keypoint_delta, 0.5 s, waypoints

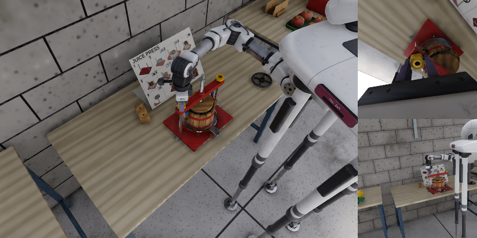R 12 838 682, 0 100 1, -4 -1 100, 34. Base. Camera 1806, 0 81 59, 100 0 0

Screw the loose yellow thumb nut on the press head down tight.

R500500500480500544520500456 B500500500
